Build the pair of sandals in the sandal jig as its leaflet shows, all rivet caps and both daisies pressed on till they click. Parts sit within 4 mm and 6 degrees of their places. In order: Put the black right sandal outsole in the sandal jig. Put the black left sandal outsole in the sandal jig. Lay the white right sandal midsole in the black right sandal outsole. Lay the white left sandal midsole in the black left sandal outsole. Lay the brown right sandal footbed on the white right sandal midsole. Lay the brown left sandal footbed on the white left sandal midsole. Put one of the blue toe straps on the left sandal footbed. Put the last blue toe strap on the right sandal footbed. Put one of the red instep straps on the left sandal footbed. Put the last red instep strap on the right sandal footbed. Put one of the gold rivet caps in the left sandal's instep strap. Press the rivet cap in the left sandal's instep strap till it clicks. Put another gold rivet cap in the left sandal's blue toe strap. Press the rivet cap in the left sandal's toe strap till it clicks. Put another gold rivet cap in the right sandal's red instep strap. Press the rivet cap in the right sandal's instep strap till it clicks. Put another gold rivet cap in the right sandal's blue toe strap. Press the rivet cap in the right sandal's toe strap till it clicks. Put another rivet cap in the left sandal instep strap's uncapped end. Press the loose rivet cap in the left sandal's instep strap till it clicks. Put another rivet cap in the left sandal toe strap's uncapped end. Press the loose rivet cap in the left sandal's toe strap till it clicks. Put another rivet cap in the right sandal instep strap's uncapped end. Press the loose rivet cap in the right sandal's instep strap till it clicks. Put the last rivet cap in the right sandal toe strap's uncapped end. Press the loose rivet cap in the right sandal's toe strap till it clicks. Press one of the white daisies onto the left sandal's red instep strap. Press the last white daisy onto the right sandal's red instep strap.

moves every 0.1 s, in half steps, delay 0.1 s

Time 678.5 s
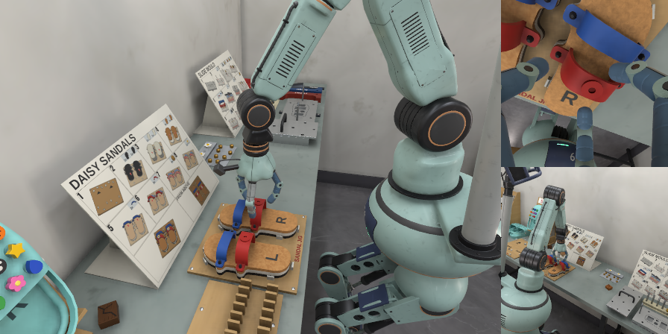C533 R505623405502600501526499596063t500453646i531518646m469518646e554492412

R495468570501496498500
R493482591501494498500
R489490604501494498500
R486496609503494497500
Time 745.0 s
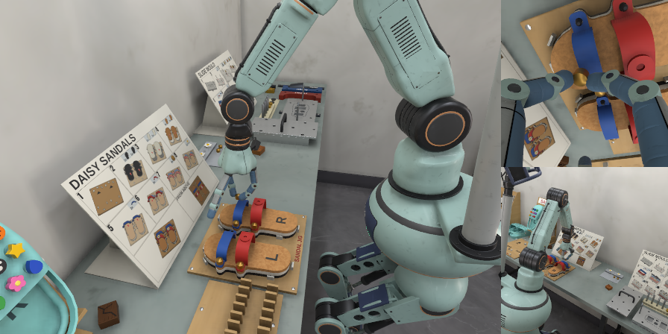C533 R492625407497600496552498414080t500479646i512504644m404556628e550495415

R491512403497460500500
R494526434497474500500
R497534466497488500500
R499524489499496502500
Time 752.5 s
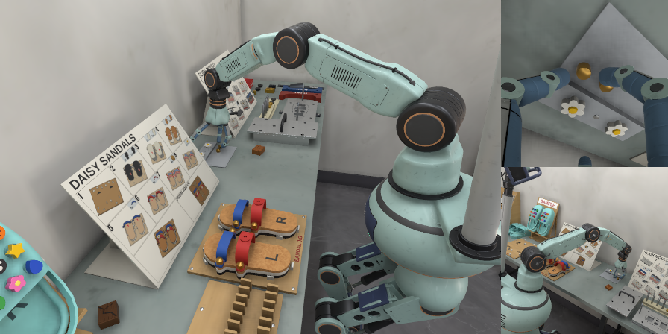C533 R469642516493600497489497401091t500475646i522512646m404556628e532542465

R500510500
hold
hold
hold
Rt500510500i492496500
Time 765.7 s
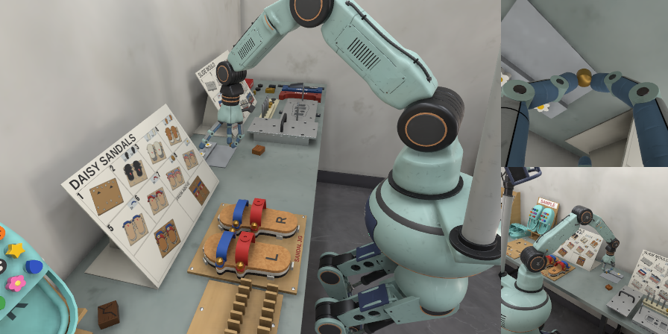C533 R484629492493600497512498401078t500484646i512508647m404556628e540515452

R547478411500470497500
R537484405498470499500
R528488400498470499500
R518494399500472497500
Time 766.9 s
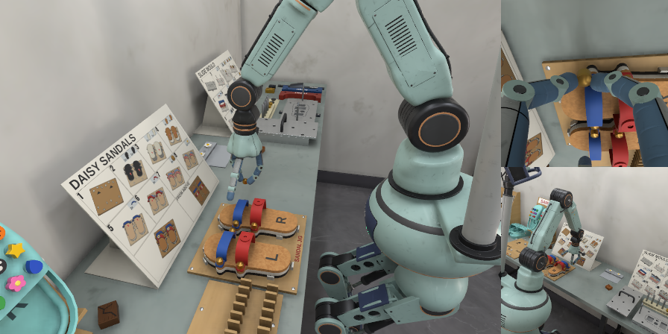C533 R496625427498600495568498427078t500484646i512508647m404556628e551494422

R502534467497492500500
R502524489
hold
hold
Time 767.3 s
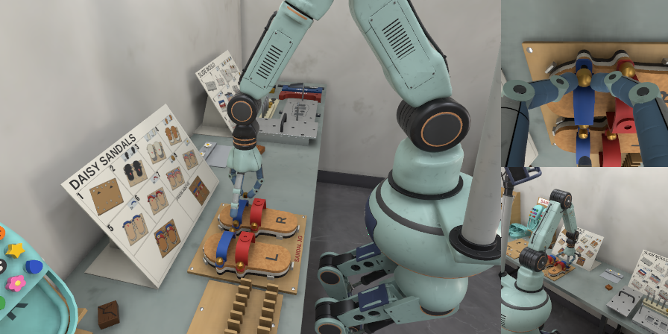C533 R497631420498600494572497431078t500484646i512508647m404556628e548497419

hold
R498508499
R497516497
R498516499
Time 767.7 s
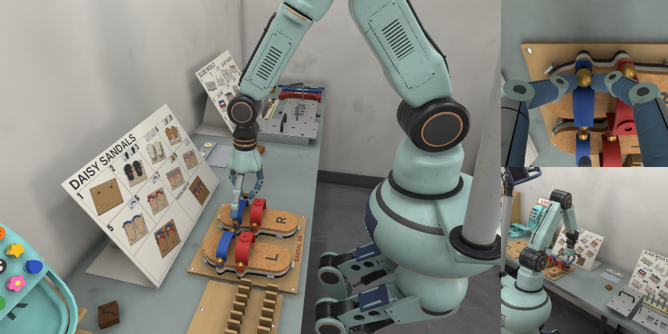C533 R497632420498600493572497430078t500484646i512508647m404556628e547497419

R500512500
hold
hold
hold
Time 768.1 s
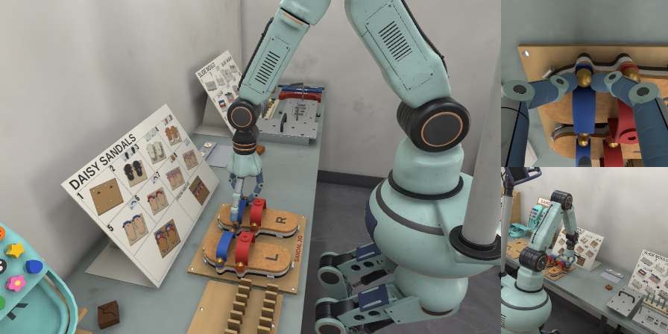C533 R496634420498600493572497430078t500484646i512508647m404556628e545499420

Rt500487500i509505499
Rt500487499i508505499
Rt500488498i508505499
Rt500496500i507504500
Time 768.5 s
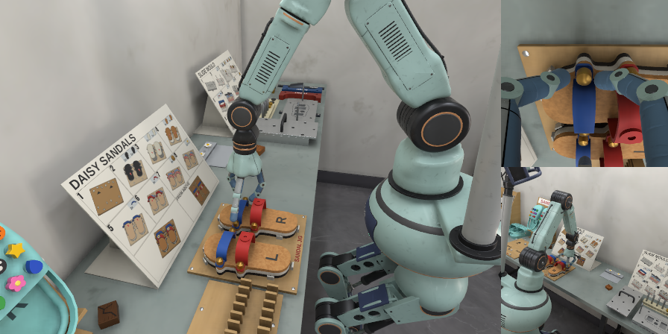C533 R497634420498600493572497430090t500473645i518511646m404556628e545499420

Rt500502502i503501501
Rt500504502i501500501
hold
hold
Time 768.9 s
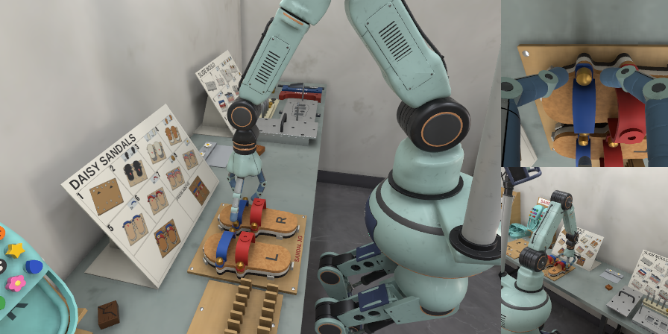C533 R496634420498600493572497430093t500474646i522513646m404556628e545499420

hold
R496486499
R490472499i500499500
R479480500
R470498501
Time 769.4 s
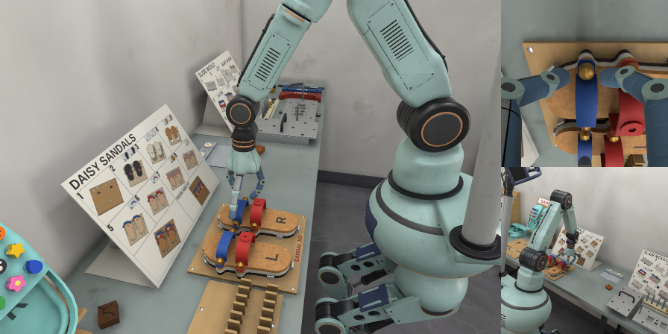C533 R495631420498600493572497430092t500475646i522513646m404556628e547497419

R476510500
R492512501
R502512501
R504512501i500501501
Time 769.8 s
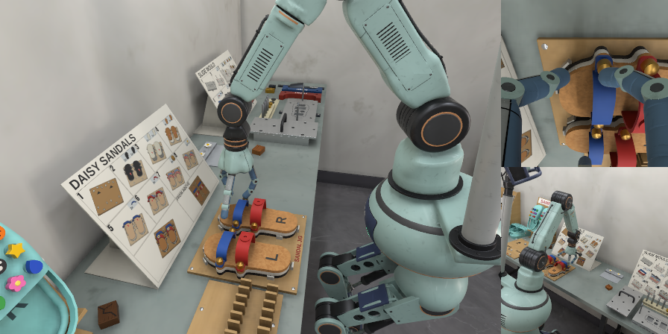C533 R491632420498600493572497430091t500475646i521512646m404556628e544499419

R504514501i502502503
R504516501i505504504
R503516500
Ri511506505
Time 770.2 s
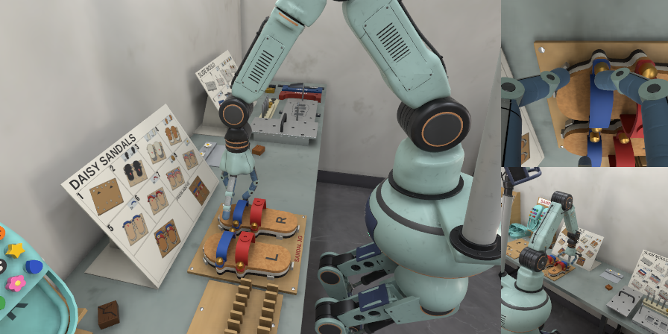C533 R492633420499600494572497430087t500475646i516510644m404556628e544500420

Ri514508505
Ri517509505
R503510500i519510505
R503492500i519510505
R504470501i519510505
R504450501499500502500i515509504
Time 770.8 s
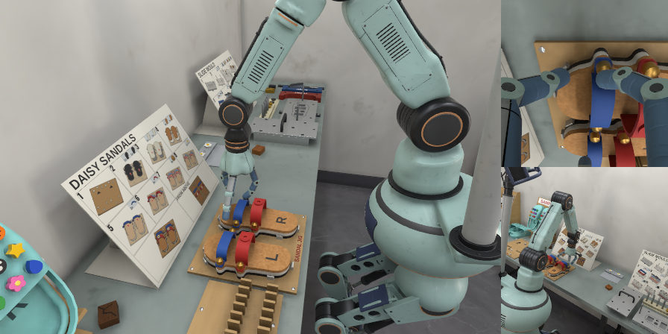C533 R492632420499600494572497430092t500475646i523512646m404556628e544499420

R502438501i497499500
R500444500i489494499
R500456500i487493498
R500474500i491495498
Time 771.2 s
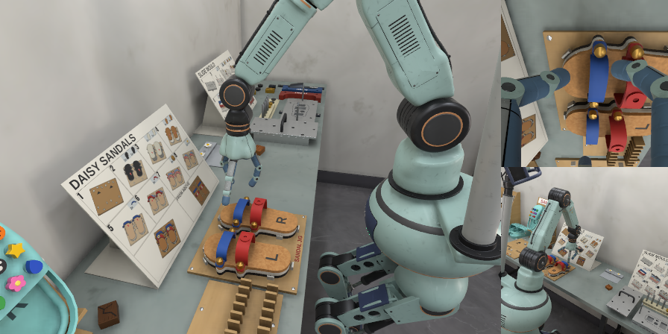C533 R492620420498600493572497430098t500475646i531517649m404556628e552494419

hold
hold
hold
Rt500497501i501501501m500499500
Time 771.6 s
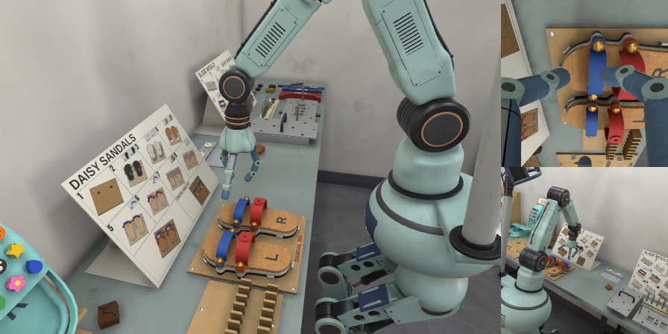C533 R492617420498600493572497430092t500475646i522513647m404556628e554492419

Rt500484505i513508504m506496506
Rt500464505i529517504m515491513
Rt500455501i540523501m519489515
Rt500461496i534520497m520488514
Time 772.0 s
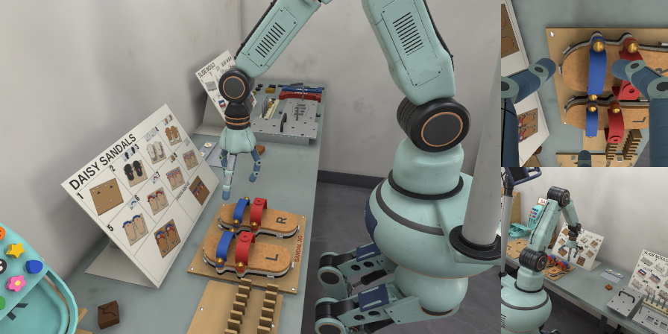C533 R492617420498600493572497431115t500451652i540523651m412551636e554492419

Rt500476495i523514495
Ri512507496
hold
Rt500498499
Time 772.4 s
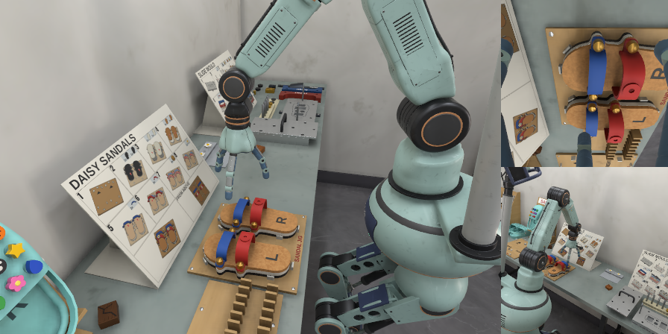C533 R492617420498600493572497431142t500419647i569540647m428541646e554492419

R499488502t500512499i491494499m511494500
R496468507500502500500t500512500i490494500
R492462530501508498500t500511500i491495500m509495500
R485470566501516498500t500507500i491495500m509495500
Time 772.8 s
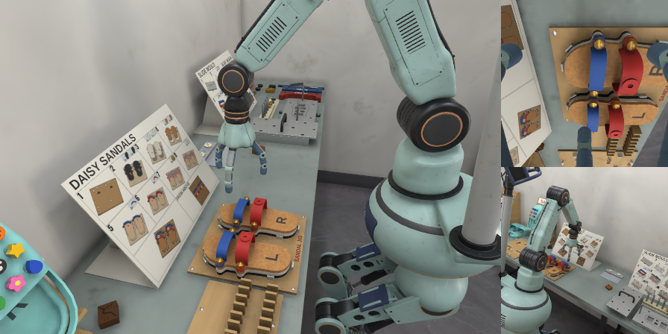C533 R492613422498600493571497429126t500429647i561535647m438536647e556491419

R478484590500522497500t500506500i491495500m510494500
R476496598500524497500i491495500m509495500
R476500598501524498500t500505500i491495500m509495500
R476500598504526498500t500506500i491495500m510495500
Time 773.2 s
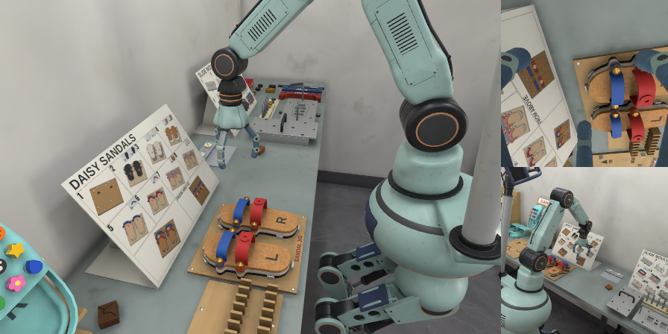C533 R488610441499600493558495419106t500436647i552530647m448530647e555493424

R478502597504526498500t500508500i491494500m510494500
R476502598503524500500t500508500i491494500m510494500
R476502601503526500500t500508500i490494496m510494495
R476502598501526498500t500508500i490494492m510494491
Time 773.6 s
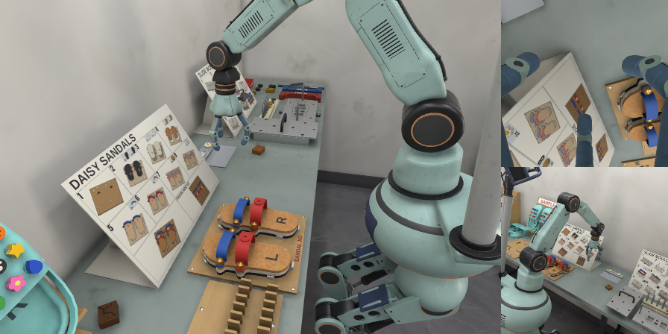C533 R483610464499600495541496409083t500445647i541523647m460523647e549498433

R472506594501526498500t500508499i490494488m511494486
R465516593504530498500t500511495i490495489m510494490
R457530584504534498500t500512491i490495493m509495494
R448544569503536500500t500512489i496498497m503498498
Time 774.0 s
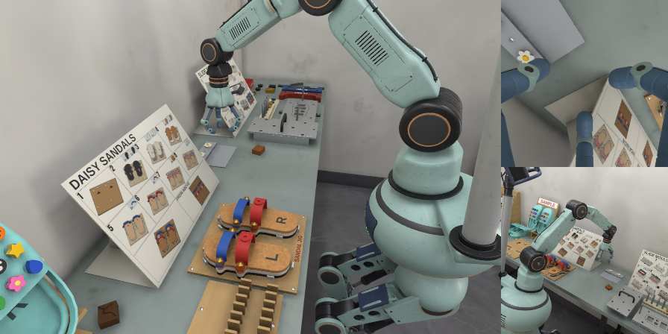C533 R476612485500600496520496402055t500457644i528516634m473516634e542508443

R442556553503536500500t500513490i497498499m503498499
R436568535504536501500t500510494i498499500
R436576519504536501500t500506499i499499500m501500500
R439580513503534500500t500499503i492495496m508496496
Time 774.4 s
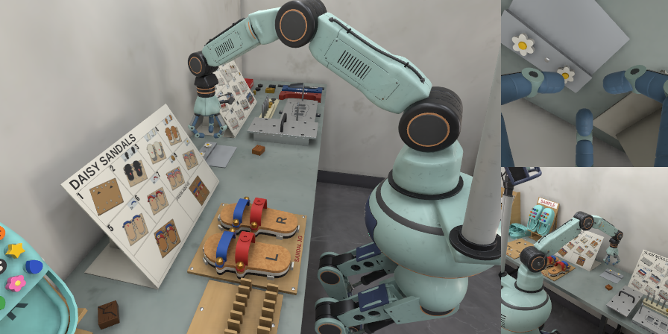C533 R463625495500600498492498400039t500472633i524514633m477513632e532526452

R451572508503526500500t500493503i499500500m501500500
R469560502502516501500t500499498
R484540500t500504497
R496518499502502501500
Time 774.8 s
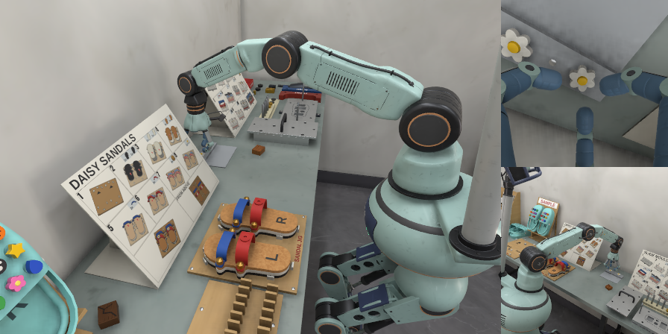C533 R455639497501600499476499403038t500469634i521513632m479513632e524545455

R498504499i501500500
hold
hold
R502512501502500501500
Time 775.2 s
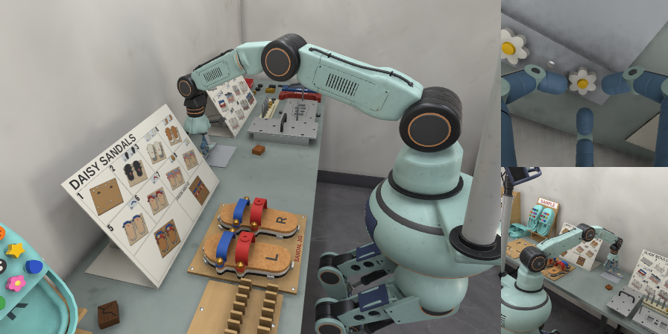C533 R455641497500600500475500403036t500474633i523513633m478513632e524547455

R500524503
R500526503
R500520500
R500510500500500503500
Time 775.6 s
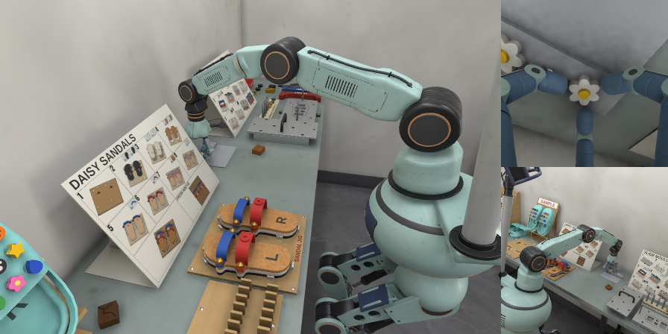C533 R455645498500600500475500403036t500474633i523513633m478513632e523549455

hold
R500502500500500500500
R500502500
Rt500505500i496498500m504497500
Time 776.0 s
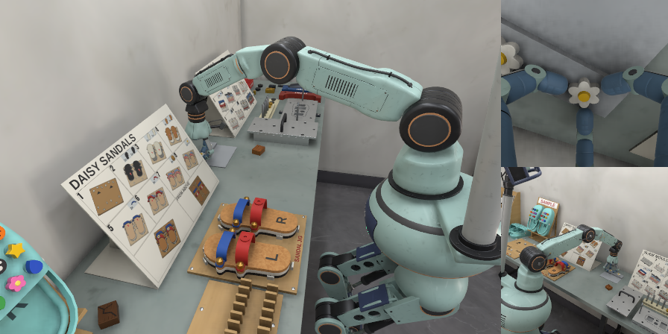C533 R455646498499600500475500403036t500474633i522513632m478513632e523549455

hold
hold
Rt500499500i500500501m501500500
Rt500500498i497498498m503498498
Rt500501499
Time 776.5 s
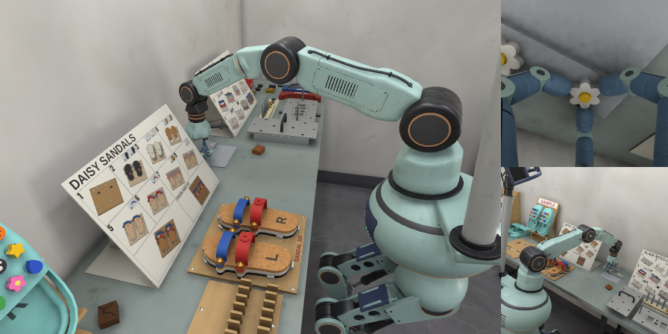C533 R455646498499600500475500403029t500477633i520512632m481511633e523549455

Rt500503499i496498498m504498498
Ri497498499
hold
hold
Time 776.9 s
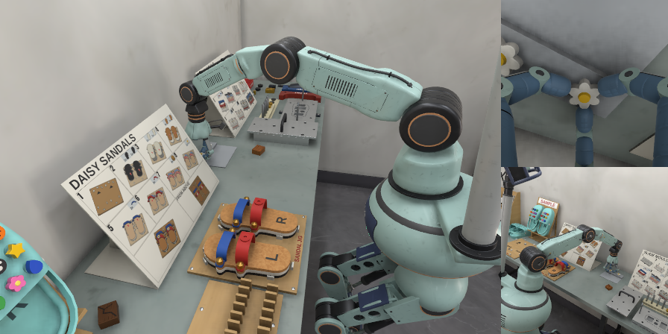C533 R455646498499600500475500403028t500477632i519511632m481511632e523549455

R500490500
R501476498
R507462495500504500500
R515454486500510500500
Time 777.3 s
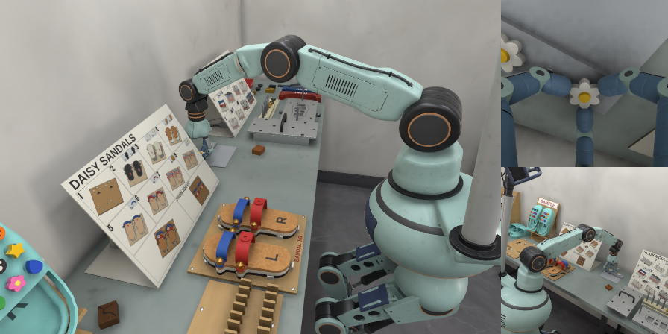C533 R455643498499600500475500403028t500477632i520511632m481511632e524547455

R536446468500522500500
R554438449500536500500
R565438440498542499500
R566438435498544499500
